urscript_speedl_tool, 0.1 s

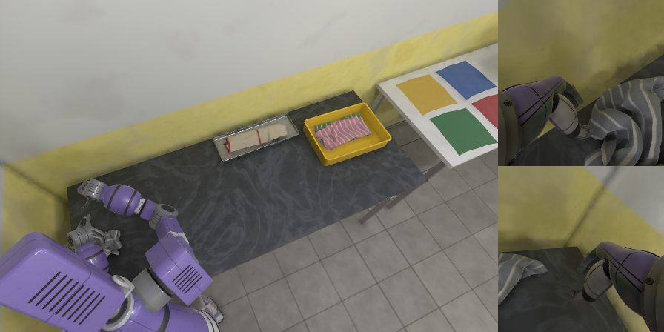R -725 1177 487, -6 100 3, -88 -7 47, 36, tips 15 21 124, 21 72 125, 4 72 125, -12 73 122. L -749 1233 242, 0 100 0, 93 0 37, 49, tips 15 -15 124, 21 -79 125, 4 -79 125, -13 -80 122. Base. Camera 1308, 0 87 49, 100 0 0

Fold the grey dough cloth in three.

speedl(in_tool([0.008, 0.006, 0.002, 0.07, 0.00, -0.01]), a=5) # right
rq_move(158) # right
set_thumb([0.000, 0.000, 0.000]) # right
set_index([0.000, 0.000, 0.000]) # right
set_middle([0.000, 0.000, 0.000]) # right
set_ring([0.000, 0.000, 0.000]) # right
speedl(in_tool([-0.002, 0.000, 0.013, -0.06, 0.02, -0.04]), a=5) # left
rq_move(125) # left
set_thumb([0.000, 0.000, 0.000]) # left
set_index([0.000, 0.000, 0.000]) # left
set_middle([0.000, 0.000, 0.000]) # left
set_ring([0.000, 0.000, 0.000]) # left
set_base([0.000, 0.000, 0.00])
